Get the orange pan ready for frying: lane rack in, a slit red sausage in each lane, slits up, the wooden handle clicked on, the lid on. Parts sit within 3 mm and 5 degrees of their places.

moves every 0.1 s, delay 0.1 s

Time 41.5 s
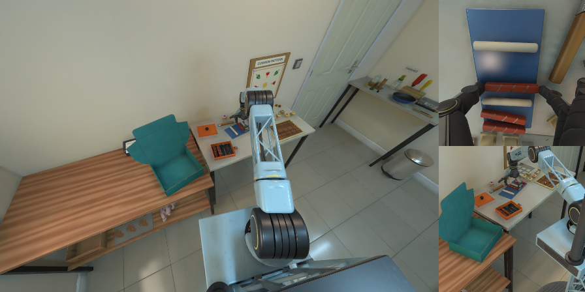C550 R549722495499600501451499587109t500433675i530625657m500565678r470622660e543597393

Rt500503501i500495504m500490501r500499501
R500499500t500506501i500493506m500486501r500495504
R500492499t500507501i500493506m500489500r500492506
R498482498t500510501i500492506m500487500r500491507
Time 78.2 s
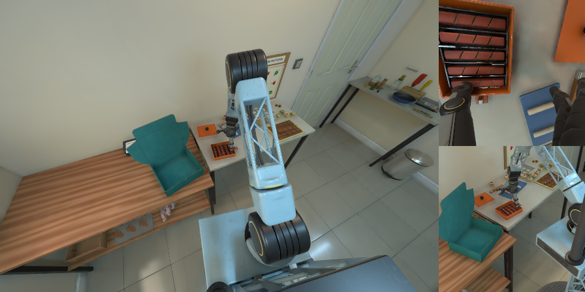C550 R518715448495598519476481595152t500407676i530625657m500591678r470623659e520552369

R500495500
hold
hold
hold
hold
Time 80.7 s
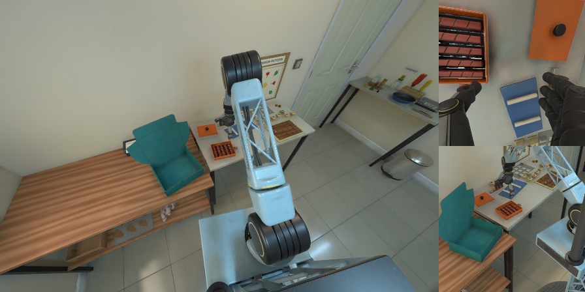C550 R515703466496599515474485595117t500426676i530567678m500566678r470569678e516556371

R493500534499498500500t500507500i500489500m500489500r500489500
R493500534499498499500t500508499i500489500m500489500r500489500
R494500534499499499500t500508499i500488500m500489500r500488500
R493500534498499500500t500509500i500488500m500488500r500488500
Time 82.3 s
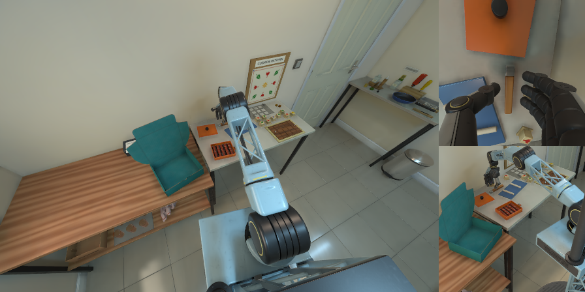C550 R507712504497600509469490594041t500464676i530528678m500529678r470529678e516600391

R500500500t500503499i500499500
Rt500505499i500498500m500498500r500497500
Rt500502500i500500501m500501500r500499500
Rt500502500i500500501m500499500r500499500
Ri500501500m500501500r500501500
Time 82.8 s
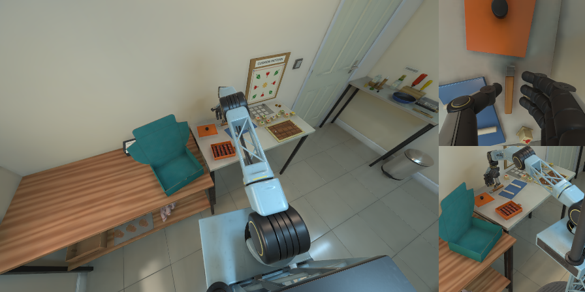C550 R507712504497600509469490594036t500469675i530528678m500528678r470528678e516600391

hold
R500504500
R500510499
R499516499
R499519499
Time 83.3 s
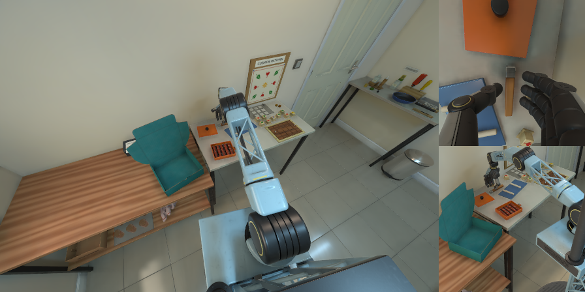C550 R507716504497600509469491594037t500469675i530529678m500529678r470529678e516602391

R500517500
R500513500
R500508500
hold
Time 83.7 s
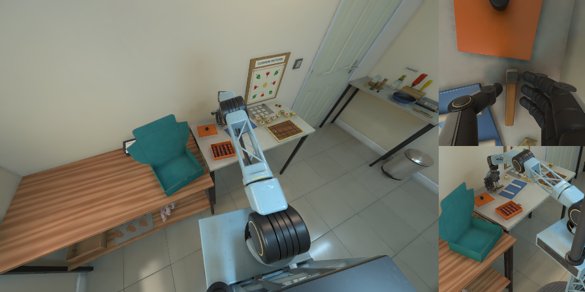C550 R507722504497600509469491594037t500469675i530529678m500529678r470529678e516606392

hold
hold
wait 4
R500501500t500503500i500497500m500496500r500496500
Rt500504500i500495500m500495500r500495500
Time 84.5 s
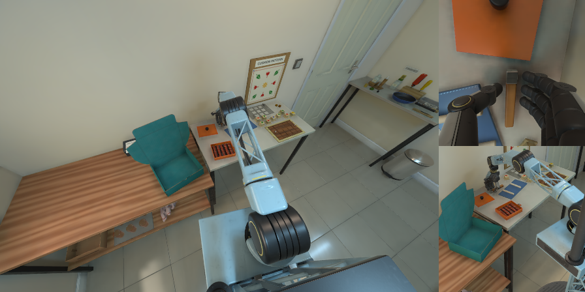C550 R507722504497600509469490594036t500469675i530528678m500528678r470528678e516606392

R500502500m500495500r500495500
Rt500504500i500495500m500495500r500495500
Rt500504500i500495500m500495500r500495500
Ri500495500m500495500r500495500
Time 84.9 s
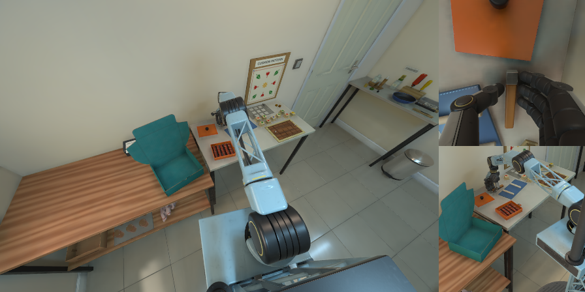C550 R507723504497600509469490594025t500474675i530522678m500522678r470522678e516607392

Rt500504501i500495500m500495500r500495500
Rt500499500i500495500m500495500r500495500
Rt500499500i500499500m500499500r500500499
Rt500508497i500497499m500496498r500496498
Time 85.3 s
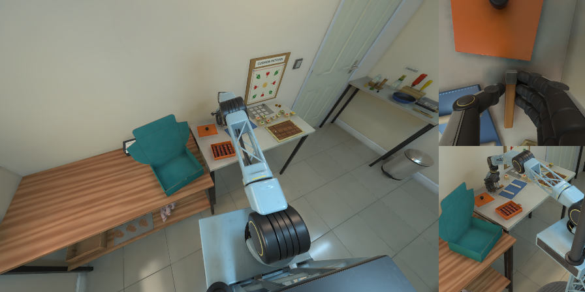C550 R507723504497600509469490594021t500474676i530518678m500518679r470518679e516607392

Rt500518494i500494498m500492497r500492497
R501499499t500524490i500490496m500489495r500488496
R501490499i500489496m500488496
R501480497t500522491r500488496
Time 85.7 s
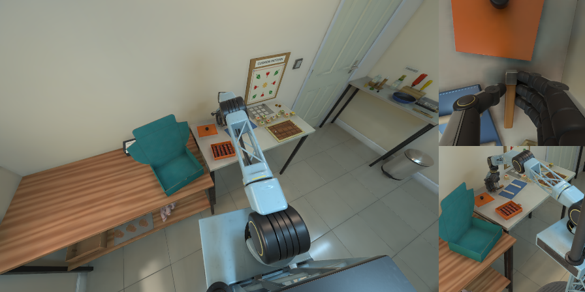C550 R507721504497600509469490594018t500477675i530518678m500518678r470518678e516605392

R506469489
R512465479500501500500
R518471468500502500500e498444483
R521484459499502500500
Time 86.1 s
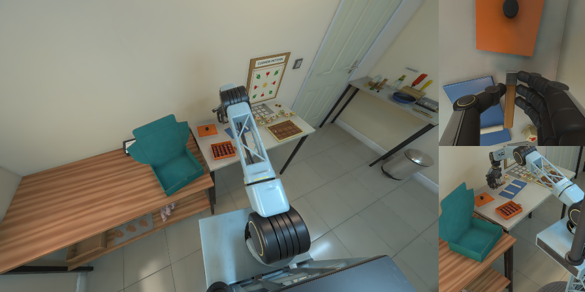C550 R511709496497599510470489595018t500477675i530518678m500518678r470518678e515586387

R524494454
R526497452499502500500
R527499451
R526499451499502500500
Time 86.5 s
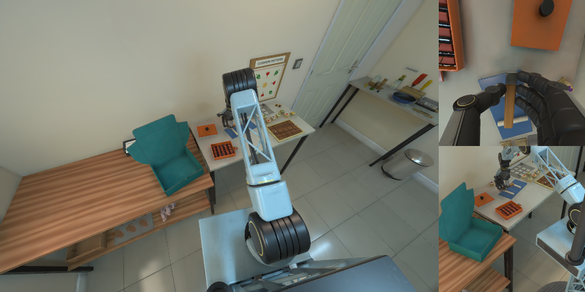C550 R522707476496599510472489595018t500477675i530518678m500518678r470518678e519566378

R527500451498502500500
R528500451498502500500
R527500451498502500500
R527500451499502499500e512475484
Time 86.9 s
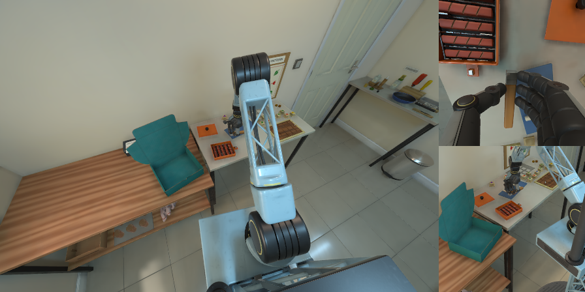C550 R533707454496600509475490596018t500477675i530518678m500518678r470518678e526553371

R525504454e512480487
R522509459e514487491
R516512472e512496497
R508512485e506502502
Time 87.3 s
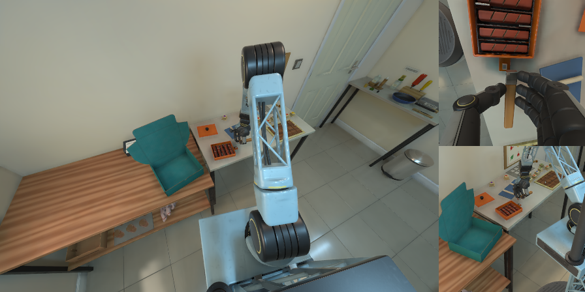C550 R542711437497600509476490597018t500477675i530518678m500518678r470518678e532546367

R502507495499500500500e502503504
Re499502502
R501500500
R500500500
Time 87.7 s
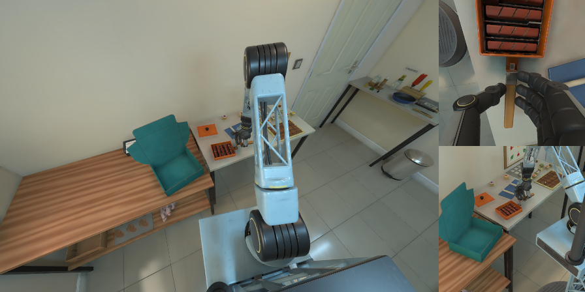C550 R543713436497600508476491597018t500477675i530518678m500518678r470518678e533547367

hold
hold
hold
R493501500500499500500
R487502499500498499500i500488495m500487495
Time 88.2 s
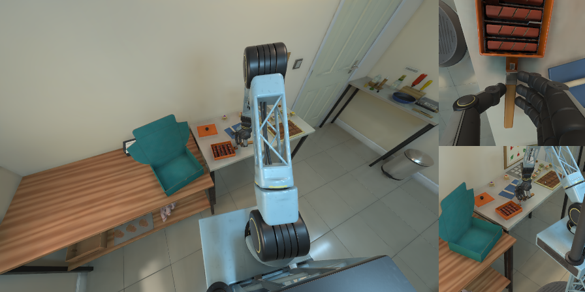C550 R542713436497600508476491597018t500477675i530518678m500518678r470518678e532547367

R487504499
R493506499
R498509500
R500509500
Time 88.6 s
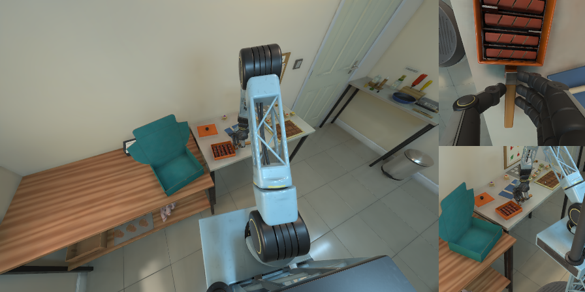C550 R538716436498600508474492596018t500477675i530518678m500518678r470518678e529549369

R499509500
R500508500
R500510499
R500509499
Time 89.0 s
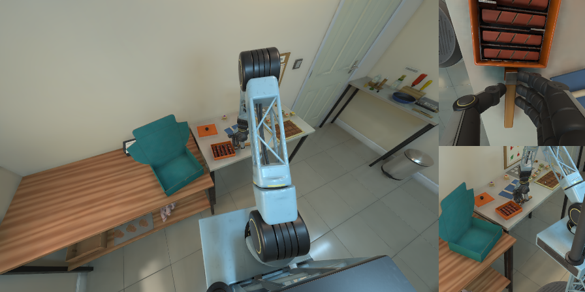C550 R538719436498600508474492596018t500477675i530518677m500518678r470518678e530552371

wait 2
R500502499t500511496i500494498m500494498r500494498
R500500499t500499500i500499500m500499500r500499500
Ri500501500m500501500r500501500
hold
Rt500500499i500501500m500501500r500501500
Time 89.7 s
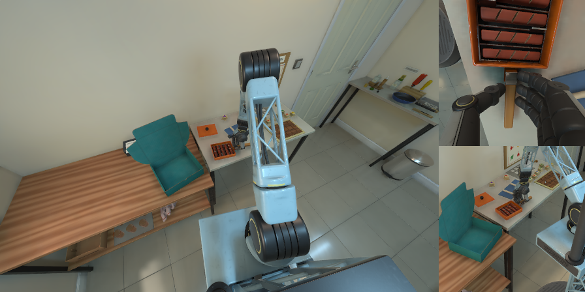C550 R539720436498600508474492596021t500475675i530520678m500520678r470520678e530552371

R500499500t500499500i500501500r500501500
R500494500t500495500i500505500m500505500r500505500
R500487500t500490500i500511499m500512499r500511499
R500481500t500487501i500513500m500514500r500513500
R500478500t500487500i500513500m500513500r500513500
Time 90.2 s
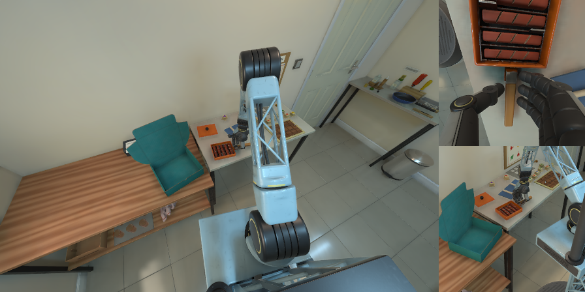C550 R538716436498600508474491596035t500469675i530527677m500527678r470527678e530549368

R500482500t500488500i500512500m500511500r500512500
R500488500t500488500i500512500m500511500r500512500
R500494500t500488500i500512500m500511500r500512500
Rt500488500i500512500m500512500r500511500
